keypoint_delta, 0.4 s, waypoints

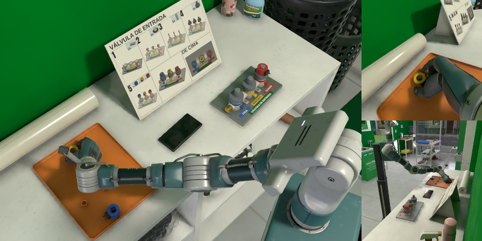R -349 1196 734, -66 68 32, 44 0 90, 32, tips 15 15 124, 15 79 125, 6 43 74, -10 41 66, -21 39 59. Base. Camera 2127, 0 81 58, 100 -1 0

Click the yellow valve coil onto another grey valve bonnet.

R500500500504500508496500492t500505500i500494500m500500500r500500500l500500500 B500500500
